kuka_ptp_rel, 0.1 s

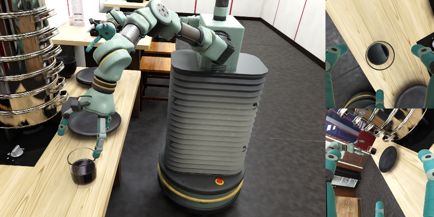R joints 87 26 -79 86 139 -42 148, 573 99 229, 10 95 -29, -4 -29 -96, 142, tips 0 -82 147, 71 41 147, -71 41 146. L joints 121 28 112 60 -98 -72 122, 470 723 151, 29 20 -93, 95 4 31, 126, tips 0 70 147, 62 -36 147, -62 -36 147. Torso joints 195. Camera 267 1314 603, 0 -87 -50, -100 -3 5

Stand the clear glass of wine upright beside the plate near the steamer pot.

R: PTP_REL {A1 0.01, A2 0.04, A3 0.00, A4 0.06, A5 -0.01, A6 0.02, A7 0.01}
L: PTP_REL {A1 -1.50, A2 0.54, A3 0.72, A4 -0.91, A5 0.76, A6 0.71, A7 -0.17}
L: GRIP(120.1)
L: SET_index({index_x -1.6, index_y 0.6, index_z 0.0})
L: SET_middle({middle_x 1.6, middle_y 0.6, middle_z 0.0})
